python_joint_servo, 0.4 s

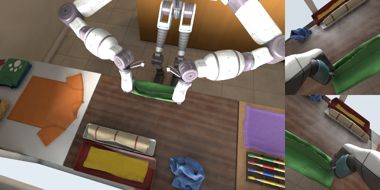R joints 91 52 -80 119 59 -83 67, 589 -156 821, -41 0 -91, 91 0 -41, 0, tips 22 55 152, 30 71 154, 5 63 155. L joints 90 50 -80 119 58 -84 69, 589 135 819, -41 0 -91, -91 -1 41, 0, tips 19 -55 151, 29 -68 155, 5 -64 153. Torso joints 435. Base. Camera 1102 118 1812, -42 -17 -89, -26 96 -7
right.servo_j([1.594, 0.903, -1.401, 2.076, 1.030, -1.454, 1.169])
right.gripper.move(0.000)
right.move_thumb(0.022, 0.055, 0.152)
right.move_index(0.030, 0.071, 0.154)
right.move_middle(0.005, 0.063, 0.155)
left.servo_j([1.577, 0.865, -1.388, 2.074, 1.006, -1.473, 1.204])
left.gripper.move(0.000)
left.move_thumb(0.019, -0.055, 0.151)
left.move_index(0.029, -0.068, 0.155)
left.move_middle(0.005, -0.064, 0.153)
torso.move(0.435)
base.move(0.000, 0.000, 0.000)

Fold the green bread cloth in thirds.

right.servo_j([1.591, 0.907, -1.399, 2.080, 1.020, -1.443, 1.170])
right.move_thumb(0.022, 0.048, 0.151)
right.move_index(0.029, 0.076, 0.153)
right.move_middle(0.006, 0.075, 0.154)
left.servo_j([1.575, 0.867, -1.388, 2.079, 0.997, -1.468, 1.207])
left.move_thumb(0.022, -0.047, 0.151)
left.move_index(0.030, -0.074, 0.153)
left.move_middle(0.006, -0.078, 0.154)
